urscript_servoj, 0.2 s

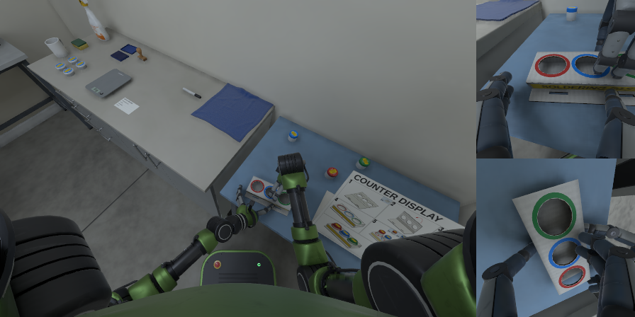R joints -9 -7 114 -16 -92 -137, 409 -170 37, -24 19 -95, -76 58 31, 60, tips 0 -37 146, 12 43 147, -12 39 146. L joints -46 -23 105 46 -26 51, 388 -71 21, 83 -32 -46, -42 -90 -13, 126, tips 0 85 140, 12 -74 147, -12 -74 147. Torso joints 689. Base. Camera 99 0 830, 51 0 -86, 0 -100 0
servoj([-0.1491, -0.1139, 1.9889, -0.2707, -1.5985, -2.3843]) # right
rq_move(133) # right
set_thumb([0.000, -0.037, 0.146]) # right
set_index([0.012, 0.043, 0.147]) # right
set_middle([-0.012, 0.039, 0.146]) # right
servoj([-0.8001, -0.4073, 1.8254, 0.8020, -0.4476, 0.8824]) # left
rq_move(0) # left
set_thumb([0.000, 0.085, 0.140]) # left
set_index([0.012, -0.074, 0.147]) # left
set_middle([-0.012, -0.074, 0.147]) # left
set_torso([0.689])
set_base([0.000, 0.000, 0.0000])

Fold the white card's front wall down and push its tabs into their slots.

servoj([-0.1516, -0.1171, 1.9872, -0.2631, -1.6091, -2.3818]) # right
rq_move(156) # right
set_thumb([0.000, -0.027, 0.145]) # right
set_index([0.012, 0.044, 0.147]) # right
set_middle([-0.012, 0.043, 0.147]) # right
servoj([-0.8176, -0.3903, 1.7981, 0.6667, -0.4216, 0.9922]) # left
set_thumb([0.000, 0.072, 0.147]) # left
set_base([0.000, 0.000, -0.0001])
